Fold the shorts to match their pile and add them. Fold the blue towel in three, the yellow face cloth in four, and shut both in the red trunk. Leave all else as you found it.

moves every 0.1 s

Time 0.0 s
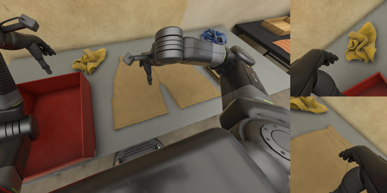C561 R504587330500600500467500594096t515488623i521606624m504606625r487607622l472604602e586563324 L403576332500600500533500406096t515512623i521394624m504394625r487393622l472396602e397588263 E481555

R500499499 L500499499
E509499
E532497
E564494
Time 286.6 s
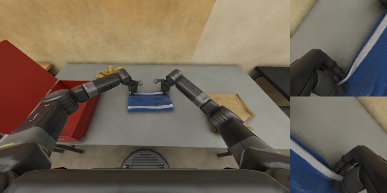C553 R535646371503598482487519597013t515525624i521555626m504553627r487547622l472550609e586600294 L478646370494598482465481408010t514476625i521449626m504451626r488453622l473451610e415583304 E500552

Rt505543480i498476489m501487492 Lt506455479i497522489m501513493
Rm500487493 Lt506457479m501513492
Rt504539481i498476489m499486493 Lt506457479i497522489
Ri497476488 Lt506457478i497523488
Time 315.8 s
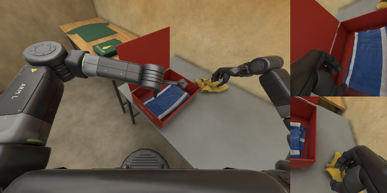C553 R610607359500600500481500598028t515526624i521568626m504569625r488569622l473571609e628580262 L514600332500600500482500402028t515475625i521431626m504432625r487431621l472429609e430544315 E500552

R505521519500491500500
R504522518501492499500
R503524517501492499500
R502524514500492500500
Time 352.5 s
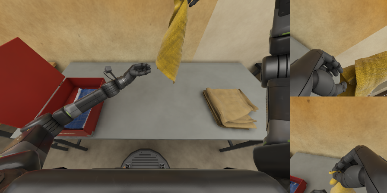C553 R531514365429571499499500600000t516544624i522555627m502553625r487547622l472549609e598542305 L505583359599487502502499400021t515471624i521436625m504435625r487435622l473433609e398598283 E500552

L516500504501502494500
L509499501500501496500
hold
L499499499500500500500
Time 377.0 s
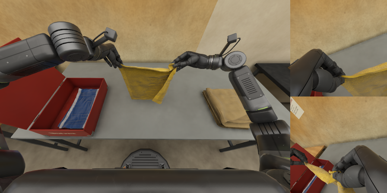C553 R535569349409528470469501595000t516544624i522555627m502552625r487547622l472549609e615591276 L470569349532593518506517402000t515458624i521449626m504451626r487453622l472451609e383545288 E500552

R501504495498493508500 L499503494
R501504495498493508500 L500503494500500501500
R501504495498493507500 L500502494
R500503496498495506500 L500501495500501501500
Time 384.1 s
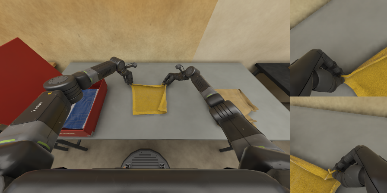C553 R538640388439577479486517598000t517545624i522556627m505554627r487547622l472549609e586595298 L472639388516595472490473404000t515457624i521449626m504451626r487453622l472451609e423571310 E500552

Rt499483500i501509498m499513499r500517500l499518501
Rt499479502i503511499m501513499l500512500
R501498500t499479502i502510499m500510499r500509499l500509499
Rt500492501i501505500m500503500l501505499
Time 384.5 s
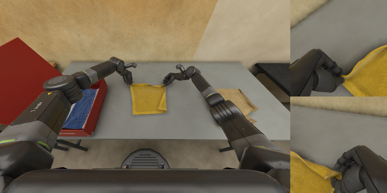C553 R539640388440577479487517598026t515527624i521567626m504568625r487565622l472566610e586594298 L471640388516595472490473404000t515457624i521449626m504451626r487453622l472451609e422571310 E500552

Rt500499500i500500499
Ri499499500
Rt500502500m500499500
R500499500
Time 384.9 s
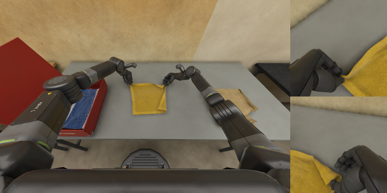C553 R539640388440577479487517598027t515526624i521568625m504568625r487568621l472570609e586594298 L471640388516595472490473404000t515457624i521449626m504451626r487453622l472451609e423571310 E500552

Ri500499500
R500499501
hold
R500498500
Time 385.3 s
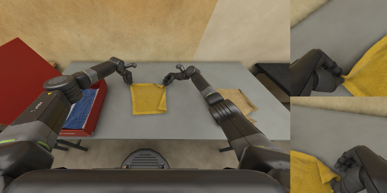C553 R540640389440577479487517598026t515526624i521567625m504567625r487568621l472570609e585594299 L471640388516595472490473404000t515457624i521449626m504451626r487453622l472451609e423571310 E500552

hold
hold
hold
hold
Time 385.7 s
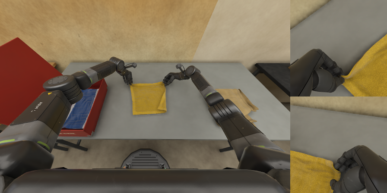C553 R540640389440577479487517598026t515526624i521567625m504567625r487568621l472570609e585594299 L471640388516595472490473404000t515457624i521449626m504451626r487453622l472451609e423571310 E500552

hold
R503499502502502499500
R507498505504503498500
R510498506506504497500
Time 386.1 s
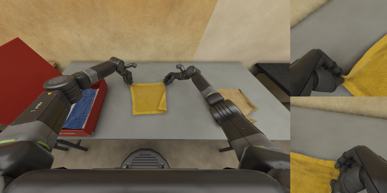C553 R541640390440578481488515598026t515526624i521567625m504567625r487568621l472570609e586594298 L471640388516595472490473404000t515457624i521449626m504451626r487453622l472451609e423571310 E500552

R510497505507503497500
R509495502507499495500
R507492500506495492500
R505488498505493491500
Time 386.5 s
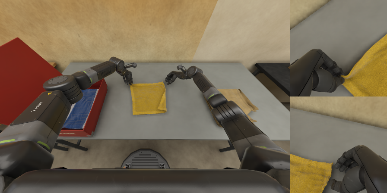C553 R545639392447584489489506599026t515526624i521567625m504567625r487568621l472570609e589594297 L471640388516595472490473404000t515457624i521449626m504451626r487453622l472451609e422571310 E500552

R505486495505492491500
R504483492505491491500e513491499
R503481490504492491500 Le502497501
R502483490503494493500
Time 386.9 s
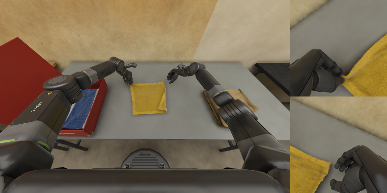C553 R547633390460591490478501597026t515526624i521567625m504567625r487568621l472570609e594590296 L471640388516595472490473404000t515457624i521449626m504451626r487453622l472451609e422571310 E500552

R500487491502496496500
R499494494501497498500
hold
hold
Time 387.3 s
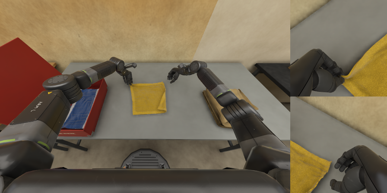C553 R548630388464593490473500596026t515526624i521567625m504567625r487568621l472570609e596589295 L471640388516595472490473404000t515457624i521449626m504451626r487453622l472451609e423571311 E500552

R499498499
R498498499t500497500i500503500m500503500r500503500l500503500
R495499502501501498500t500496500i500504500m500504500r500504500l500504500
R490500506501502495500
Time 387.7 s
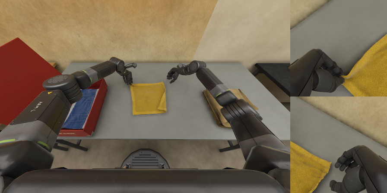C553 R547630389465593491474500597032t515523624i521570625m504570625r487571621l472573609e596589296 L471640388516595472490473404000t515457624i521449626m504451626r487453622l472451609e422571311 E500552

R486502510501503492500
R483503511501503491500
R482505511501503490500
R484506510501503490500
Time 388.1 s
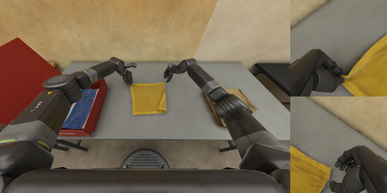C553 R541632394478597493479502598033t515522624i521571625m504571625r487572621l472574609e589588301 L471640388516595472490473404000t515457624i521449626m504451626r487453622l472451609e423571311 E500552

R485508509501503490500
R486509508501503490500
R487510507501503491500
R488511506501503491500
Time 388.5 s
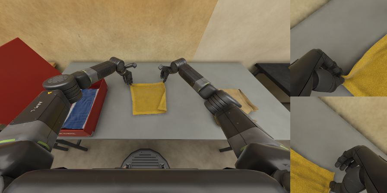C553 R536637398491599494483504599033t515522624i521571625m504571625r487572621l472574609e580586305 L471640388516595472490473404000t515457624i521449626m504451626r487453622l472451609e423571311 E500552

R489513506501503492500
R490514505500503493500
R494515502500502495500
R497514500500501496500
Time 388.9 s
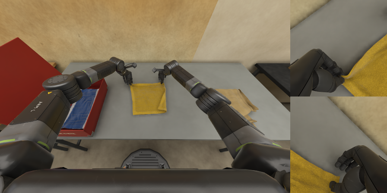C553 R533644400500600495487505599033t515522624i521571625m504571625r487572621l472574609e572586307 L471640388516595472490473404000t515457624i521449626m504451626r487453622l472451609e423571310 E500552

R499512499
R500508499
R500504499
hold
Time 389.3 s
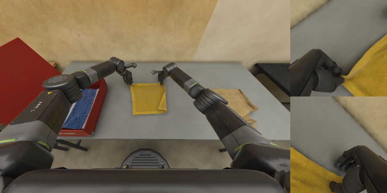C553 R532646400501600495487505599034t515522624i521571625m504571625r487572621l472574609e569587308 L471640388516595472490473404000t515457624i521449626m504451626r487453622l472451609e423571311 E500552

hold
Ri501501500
hold
R501502498
R501503498
Ri500502501m500501500
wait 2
R501503497t500506500i500496500m500495500r500495500l500495500
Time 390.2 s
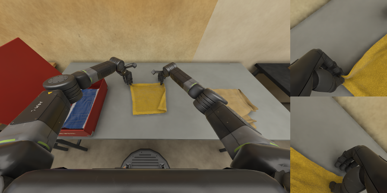C553 R532647400501600495487505599034t515522624i521571625m504572625r487572621l472574609e569587308 L471640388516595472490473404000t515457624i521449626m504451626r487453622l472451609e423571311 E500552

R502503496499500500500i500495500m500495500
R502503495498500500500m500495500r500495500l500495500
R502503494t500505500i500494500m500495500r500495500l500495500
R501503494498500499500t500505500i500495500m500495500r500495500l500494500
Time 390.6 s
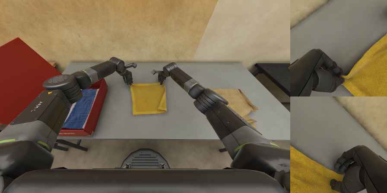C553 R532646400500600494487506599025t515527624i521567625m504567625r487567621l472569609e570587307 L471640388516595472490473404000t515457624i521449626m504451626r487453622l472451609e423571311 E500552

R501503494t500505500i500495500m500495500r500495500l500494500
R501503494498500500500t500505500i500494500m500495500r500495500l500494500
R502503494498500500500t500505500i500494500m500495500r500495500l500494500
R502503494t500505500i500494500m500495500r500495500l500494500
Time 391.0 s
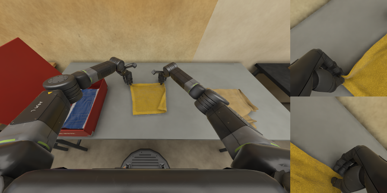C553 R533646398501600492487508599012t515533625i521560626m504559625r487559621l472560610e570587307 L471640388516595472490473404000t515457624i521449626m504451626r487453622l472451609e423571311 E500552

R502503494498500499500t500505500i500493500m500495500r500495500l500494500
R502504494t500506500i499492500m500494500r500495500l500494500
R501504494498500500500t500507499i499491498m500494499r500495500l501494500
Ri499489497m500493499r500495500l501495500
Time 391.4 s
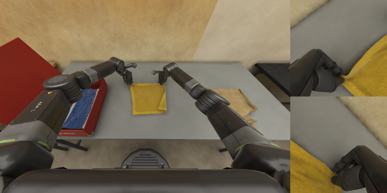C553 R533646397501600491487509599006t514535626i521556627m504556627r487553622l472552610e571587307 L471640388516595472490473404000t515457624i521449626m504451626r487453622l472451609e423571311 E500552

Rt501504499i500494499m500494499r500495500
R502504497t502521493i499488496m501494497r500495500
Rt504536484i498480491m501490494
Rt506547474i497476488m501486492
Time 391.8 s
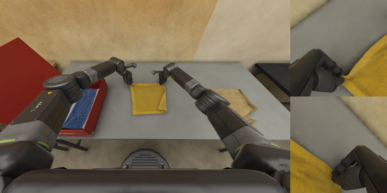C553 R533646397501600491487509599000t515538625i521547625m504554627r487548622l473549610e571587307 L471640388516595472490473404000t515457624i521449626m504451626r487453622l472451609e423571311 E500552

Rt506541476i498481489
hold
Rt508536478i497480489
hold
hold
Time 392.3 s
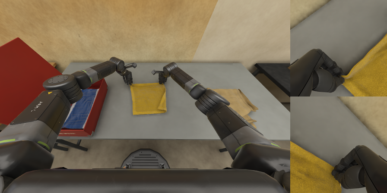C553 R533646397501600491487509599000t513545623i521547625m500555626r487547622l473549610e571587307 L471640388516595472490473404000t515457624i521449626m504451626r487453622l472451609e423571311 E500552

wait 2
R502501497
R502498497
R502496497501500500500
R501494498
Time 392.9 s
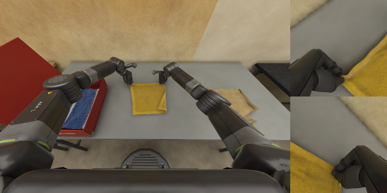C553 R533646396501600491487509599000t513546623i522547625m500555627r487547622l473549610e572588306 L471640388516595472490473404000t515457624i521449626m504451626r487453622l472451609e423571311 E500552

R501494498
hold
R500498499
hold
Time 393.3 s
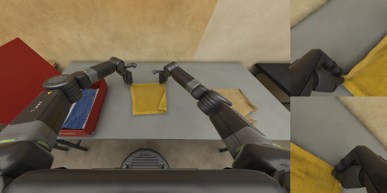C553 R533645396501600491487509599000t513546622i522547625m500555627r487547622l473549610e573588306 L471640388516595472490473404000t515457624i521449626m504451626r487453622l472451609e423571311 E500552

Rt507534479i497480489r500501500
R500498499t505521489i498492496m504492495r500508501l498506501
R500497499t503493500i500513502m504509499r499520502l497519501
R500496500501500500500t502473502i500523501m503520499r499528501l499527500
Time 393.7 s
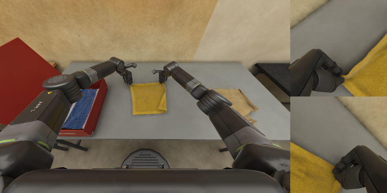C553 R533644396501600491487509599000t514544622i521554626m503561626r486560623l470561611e573587306 L471640388516595472490473404000t515457624i521449626m504451626r487453622l472451609e423571311 E500552

R500496500t501467502i501524500m502516498r500519499l501520499
R500496500i500524498m502517498r502508498l501510499
R501495500501500500500t500490500i499519497m502511498r501506499l502506499
R501495500i499514498m501507499
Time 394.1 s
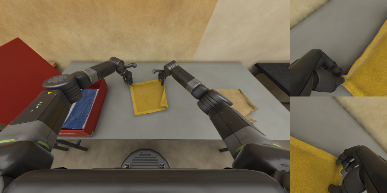C553 R533643397501600493487507599052t515515624i522580624m505584624r488576622l472578610e573587307 L471640388516595472490473404000t515457624i521449626m504451626r487453622l472451609e423571311 E500552

R501496500501501500500t500501500i499509499
R501496501501501500500m501498500l500501500
R501496500i498503500m501495500
R501496500501500500500i498502501m500494500
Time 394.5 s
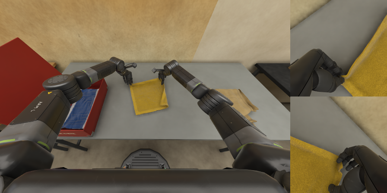C553 R533641397501600494487506599053t515516624i521583623m505585624r487578622l473580609e574587307 L471640388516595472490473404000t515457624i521449626m504451626r487453622l472451609e423571311 E500552

R501496500i498501502m500492501
Ri498501502m500492501
R500497500i498501501m501492500
Ri499501500m501492499
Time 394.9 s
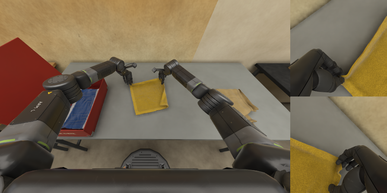C553 R533641398501600494487506599049t515516624i521579625m504581626r487578622l473580609e574586307 L471640388516595472490473404000t515457624i521449626m504451626r487453622l472451609e423571311 E500552

R500498499501500500500i499502500m501492499
hold
Ri499504501
Rm501494499
Ri500508500
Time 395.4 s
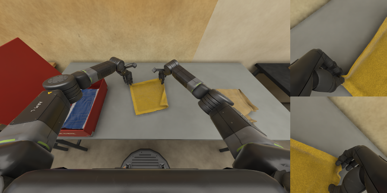C553 R533641398501600495487505599046t515516624i521576626m504578626r487578622l473580609e574587307 L471640388516595472490473404000t515457624i521449626m504451626r487453622l472451609e423571311 E500552

Ri500515500
Ri500517500
Ri500517499
Ri499515499
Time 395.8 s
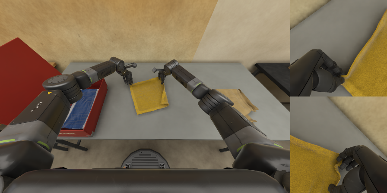C553 R533641398501600495487505599052t515516624i522592625m505573625r487578622l473580609e574587307 L471640388516595472491473404000t515457624i521449626m504451626r487453622l472451609e423571311 E500552

Ri499511498
Ri500507499
Ri500506499
hold
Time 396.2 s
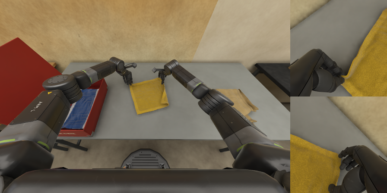C553 R533641398501600495487505599057t515516624i521603624m505573625r487578622l473580609e574587307 L471640388516595472490473404000t515457624i521449626m504451626r487453622l472451609e423571310 E500552

Ri500504500
Ri500504499
Ri500505499
Ri500506498
Ri500505498
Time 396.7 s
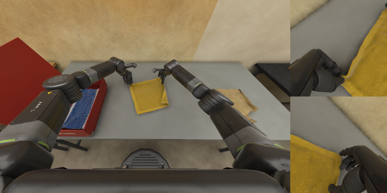C553 R533641398501600495487505599061t515516624i522611622m505572625r487578622l473580609e574587307 L471640388516595472490473404000t515457624i521449626m504451626r487453622l472451609e423571311 E500552

L500498496 B502500500
L500498493 B505500500
L500499492 B508500500
L500500490 B510500500
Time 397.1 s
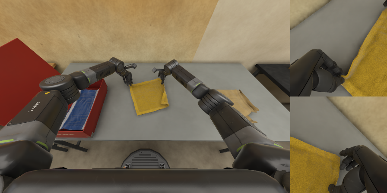C553 R533641398501600495487505599060t515516624i521611622m505572625r487578622l473580609e574587306 L471640386516595472490473404000t515457624i521449626m504451626r487453622l472451609e421571310 E500552

L500500487 B512500500
L499499485 B514500500
L500499484 B514500500
L500499485 B514500500
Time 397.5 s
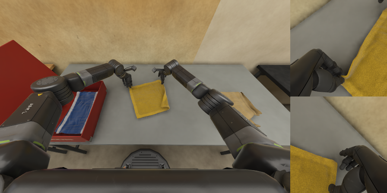C553 R533641398501600495487505599060t515516624i521611622m505572625r487578622l473580609e574587307 L471640381516595472491473404000t515457624i521449626m504451626r487453622l472451609e415570308 E500552

L501498486 B513500500
L501498488 B511500500
L500499491 B508500500
L500498493 B505500500
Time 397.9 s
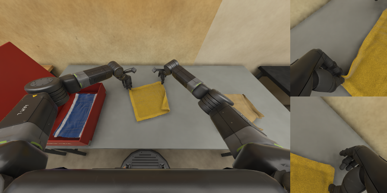C553 R533641397501600495487505599060t515516624i521611622m505572625r487578622l473580609e574587306 L471640375516595472490473404000t515457624i521449626m504451626r487453622l472451609e411570306 E500552

hold
L500498498
hold
hold
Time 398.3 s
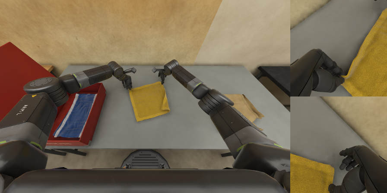C553 R533641398501600495487505599060t515516624i521611622m505572625r487578622l473580609e574587307 L471640375516595472490473404000t515457624i521449626m504451626r487453622l472451609e411570306 E500552

hold
hold
L500499499
hold
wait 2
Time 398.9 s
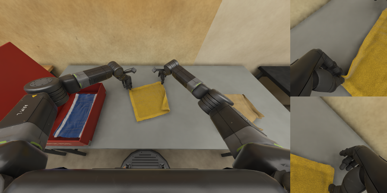C553 R533641398501600495487505599060t515516624i521611622m505572625r487578622l473580609e574587307 L471640375516595472490473404000t515457624i521449626m504451626r487453622l472451609e411570306 E500552

R498499499500499500500t500499500i500490503m499507500r500501500l500502500
R496499499500497500500i500484503
R493499499500496500500r500501500
R493500499500495500500i500491499
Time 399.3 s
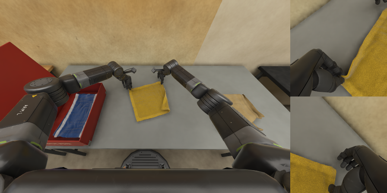C553 R531641398501600495483505598056t515515624i521594626m504579625r487579622l473582609e573587307 L471640375516595472490473404000t515457624i521449626m504451626r487453622l472451609e411570306 E500552

R493501499500494500500i500491499
R494502499500494500500i500488500
R495503499500495500500i500499500
R496504499500496500500t501507499i500499500m500498500
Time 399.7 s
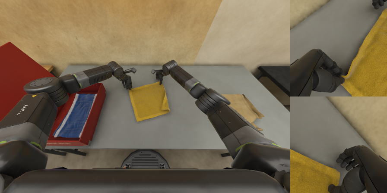C553 R529642398502600495475505597052t515515624i521586625m504579625r487579622l473582609e571587307 L471640375516595472490473404000t515457624i521449626m504451626r487453622l472451609e411570306 E500552

R497507498t500499500i500497500m500500501
R498510498
R499511499i500494500m500501500
R499508499
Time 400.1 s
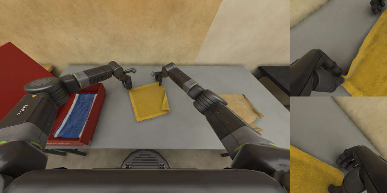C553 R528646398502600495474505596050t515514624i521581625m504579625r487579622l473582609e569588307 L471640375516595472490473404000t515457624i521449626m504451626r487453622l472451609e411570306 E500552

R500504499
hold
hold
R501503496t501503500i500497500m500498500r500497500l500499500
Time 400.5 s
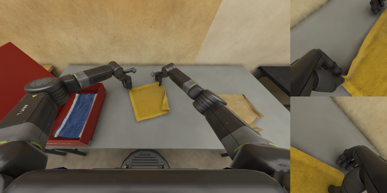C553 R527647398501600496474504596050t515514624i521580625m504579625r487579622l473582609e569588307 L471640376516595472490473404000t515457624i521449626m504451626r487453622l472451609e411570307 E500552

R501503495498500500500t501505500i500495500m500496500r500495500l500496500
R502503495m500495500r500495500
R502503495498500499500t500505500m500496500r500495500l500496500
R502503494498500499500i500495500m500496500r500495500l500496500
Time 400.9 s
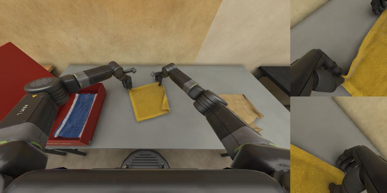C553 R528646397501600495474505596042t515519624i521578625m504574625r487573622l473577609e569588307 L471640376516595472490473404000t515457624i521449626m504451626r487453622l472451609e411570306 E500552

R502504494497500499500t500504500m500496500r500495500
R502504494t500503500m500496500r500495500l500496500
R502504494497500499500t500504500i500495500m500496500r500495500l500496500
R503504494m500496500r500495500l500496500
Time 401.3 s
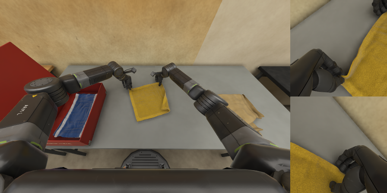C553 R528646396501600493474507596035t515523624i521577625m504569625r487567622l472572609e570588307 L471640376516595472490473404000t515457624i521449626m504451626r487453622l472451609e411570306 E500552

R503504494497500499500t500504500m500496500r500495500l500496500
R503504494t500504500i500495500m500496500r500495500l500495500
R503505494497500499500m500496500r500495500l500495500
R503505494t500504500m500496500r500494500l500494500
